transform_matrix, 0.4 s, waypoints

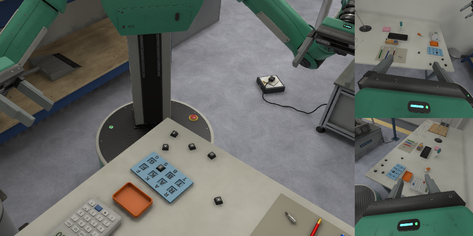R 612 -288 263, 43 73 -53, 90 -34 27, 59. L 588 315 275, 54 -67 -51, -80 -60 -4, 110. Camera 1129 -115 692, -72 14 -68, 18 98 2
right matrix: -0.022 0.901 0.434 0.612 0.593 -0.338 0.731 -0.288 0.805 0.274 -0.526 0.263; gripper: 0.059
left matrix: 0.280 -0.795 0.538 0.588 -0.423 -0.605 -0.674 0.315 0.862 -0.039 -0.506 0.275; gripper: 0.110

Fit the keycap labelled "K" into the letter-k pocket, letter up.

right matrix: 0.226 0.801 0.554 0.637 0.612 -0.559 0.560 -0.139 0.758 0.212 -0.616 0.219; gripper: 0.028
left matrix: 0.279 -0.795 0.538 0.588 -0.423 -0.605 -0.674 0.315 0.862 -0.040 -0.505 0.275
